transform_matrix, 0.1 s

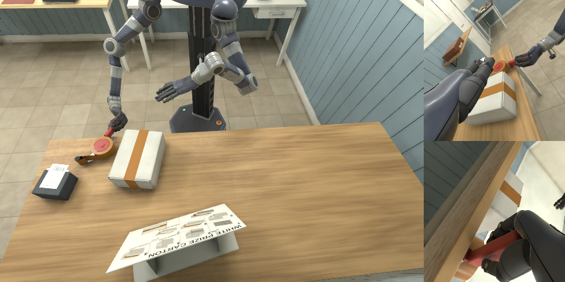R 640 -177 829, 98 18 10, -19 97 11, 22, tips 15 22 124, 22 58 125, 4 61 125, -12 51 120, -27 57 110. L 471 159 1053, 14 -17 -98, -60 77 -22, 27, tips 55 -104 74, 27 -143 97, 5 -150 106, -18 -145 98, -40 -124 84. Base. Camera 1036 551 1745, -51 -19 -84, -41 91 3
right matrix: 0.081 -0.194 0.978 0.640 0.127 0.975 0.183 -0.177 -0.989 0.110 0.104 0.829; gripper: 0.022; thumb: 0.015 0.022 0.124; index: 0.022 0.058 0.125; middle: 0.004 0.061 0.125; ring: -0.012 0.051 0.120; little: -0.027 0.057 0.110
left matrix: -0.789 -0.598 0.137 0.471 -0.614 0.770 -0.175 0.159 -0.001 -0.222 -0.975 1.053; gripper: 0.027; thumb: 0.055 -0.104 0.074; index: 0.027 -0.143 0.097; middle: 0.005 -0.150 0.106; ring: -0.018 -0.145 0.098; little: -0.040 -0.124 0.084
base: 0.000 0.000 0.000

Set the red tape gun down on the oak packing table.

right matrix: 0.080 -0.194 0.978 0.640 0.127 0.975 0.183 -0.177 -0.989 0.110 0.102 0.829; gripper: 0.034; thumb: 0.015 0.017 0.123; index: 0.022 0.070 0.125; middle: 0.004 0.070 0.125; ring: -0.012 0.062 0.120; little: -0.028 0.069 0.110
left index: 0.027 -0.143 0.098; middle: 0.005 -0.153 0.102; ring: -0.018 -0.144 0.098
